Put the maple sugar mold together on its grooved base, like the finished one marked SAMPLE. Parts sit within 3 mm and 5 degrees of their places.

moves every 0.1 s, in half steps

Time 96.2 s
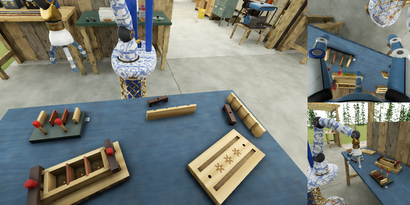C546 R404588408500600500600500505142t500418647i571541647m429541647e446502472

hold
R500498500t500506500i495497500m505497500
R500496500t500512500i490494500m510494500
R500494500t500511500i490494500m510494500
Rt500509499i491495499m509495499
Rt500506500i491495500m509495500
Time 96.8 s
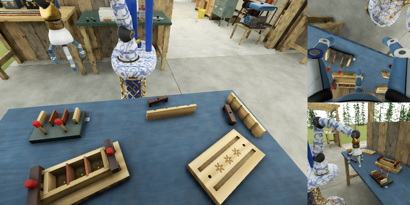C546 R404587408500600500600500505121t500431647i559534647m441534647e446502472

Rt500505500i490495500m510495500
Rt500506500i490494500m510494500
Rt500507500i490494500m510494500
Rt500508500i490494500m510494500
Rt500508500i490494500m510494500
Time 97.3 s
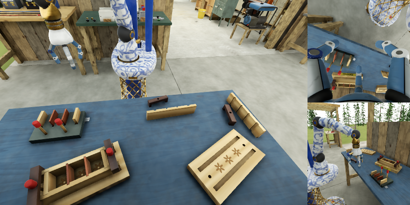C546 R404587408500600500600500505093t500441647i545526647m455526647e446502472

Rt500508500i490494500m510494500
R500496500t500508500i490494500m510494500
R500484500t500509500i489494500m511494500e500484500
R500468500t500510500i489494500m511494500e500466500
R500456500t500512500i489494500m511494500e500458500
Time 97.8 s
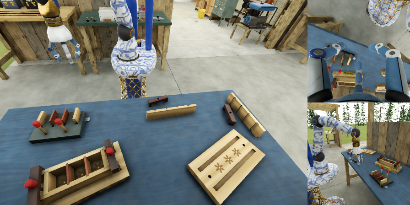C546 R404583408500600500600500505060t500454647i530517647m470517647e447498473

R500452500t500512500i495497500m505497500e502458501
R500454500t500512500i496497500m504497500e502458501
R500464500t500512500e498460499
R500480500t500504498i491495497m509495497e497470498
Rt500502500i499500500m501500500
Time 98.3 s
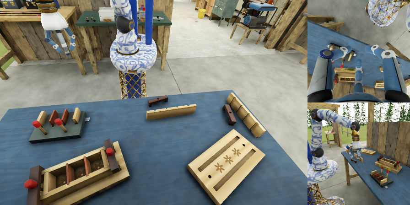C546 R404573408500600500600500505036t500472646i522512647m478512647e446487472

Rt500503499i497498499m503498499
Rt500511497i491495496m509495496
Rt500501500i502501500m498501500
Rt500499501
Ri507504503m493504503 B502503501
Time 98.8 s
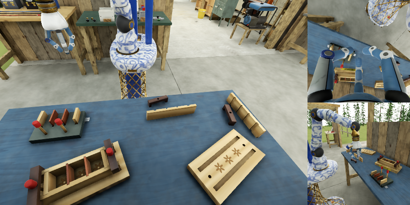C546 R404573408500600500600500505030t500475646i519511645m481511645e446487472

B506509502
B512517504
B517526506
B522535508
B527541509
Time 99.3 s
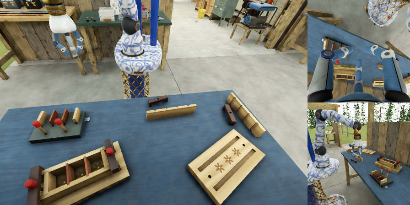C546 R418573400500600500600500507036t500474646i522513647m478513647e459487465

B530546511
B533551512
B535554512
B535555512
B535554513
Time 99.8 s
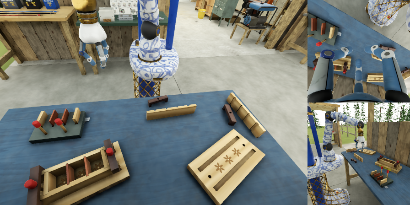C546 R452573381500600500599500511036t500474646i522513647m478513647e490487449

B534552512
B532549511
B529545510
B524538509
B520530507
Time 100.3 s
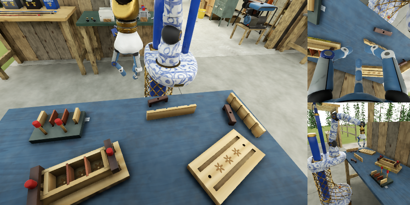C546 R484573366500600500599500516036t500474646i522513647m478513647e520487435

B515521505
B509513503
hold
hold
hold
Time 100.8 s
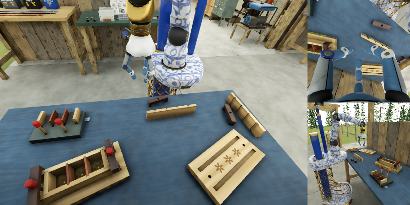C546 R492573363500600500599500517036t500474646i522513647m478513647e527487432

hold
hold
hold
hold
hold
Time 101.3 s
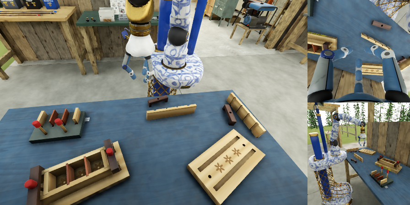C546 R492573363500600500599500517036t500474646i522513647m478513647e527487432

R506500502500508500500
R517500504500518500500
R528498505500532500500
R540500506500546500500
R549504510500556500500
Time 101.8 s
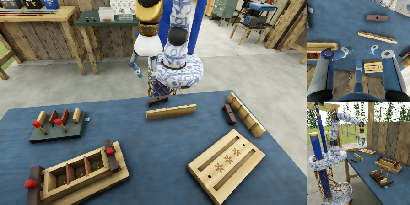C546 R499573364499600500599501487036t500474646i522513647m478513647e529486434

R556506510500564500500
R561510511501570498500
R561518511500572497500
R560528513498570499500
R560540513500570500500
